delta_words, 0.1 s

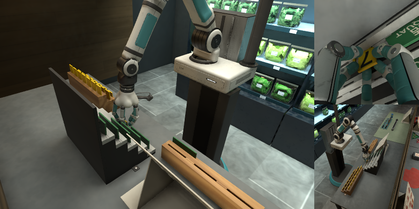R -123 557 717, -7 99 -10, -73 -12 -67, 26, tips 0 -24 146, 24 -4 147, 12 17 146, -11 16 146, -24 -4 147. Base. Camera 627, 2 55 84, 100 -3 0

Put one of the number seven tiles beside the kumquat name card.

R left 1 up 1 open 9t500498500i503497500m503504500r495505501l496497500 B500500500
